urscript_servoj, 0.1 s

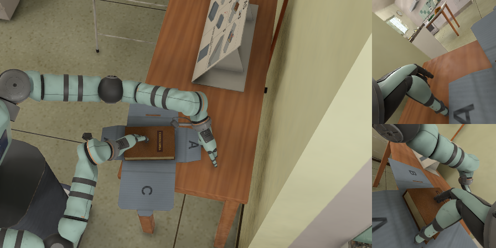R joints 90 13 -63 93 58 -77 80, 498 211 831, 7 24 -97, 73 65 21, 81, tips 13 -11 103, 18 88 105, 4 89 105. L joints 78 40 -19 47 95 -81 -16, 752 250 815, 8 -7 -99, -72 69 -10, 50, tips 7 2 105, 13 -84 105, 5 -36 63. Torso joints 117. Base. Camera 820 -365 2205, -11 45 -89, 97 24 1
servoj([1.5760, 0.2327, -1.1044, 1.6243, 1.0059, -1.3521, 1.3980]) # right
rq_move(0) # right
set_thumb([0.013, -0.011, 0.103]) # right
set_index([0.018, 0.088, 0.105]) # right
set_middle([0.004, 0.089, 0.105]) # right
servoj([1.3566, 0.6982, -0.3284, 0.8202, 1.6533, -1.4207, -0.2809]) # left
rq_move(97) # left
set_thumb([0.007, 0.002, 0.105]) # left
set_index([0.013, -0.084, 0.105]) # left
set_middle([0.005, -0.036, 0.063]) # left
set_torso([0.117])
set_base([0.000, 0.000, 0.0000])

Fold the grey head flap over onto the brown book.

servoj([1.5784, 0.2281, -1.1070, 1.6041, 1.0286, -1.3484, 1.3838]) # right
set_index([0.018, 0.089, 0.105]) # right
set_middle([0.004, 0.083, 0.107]) # right
servoj([1.3449, 0.7132, -0.3255, 0.8654, 1.6636, -1.4373, -0.2379]) # left
rq_move(81) # left
set_thumb([0.015, 0.008, 0.104]) # left
set_base([0.000, 0.000, 0.0003])
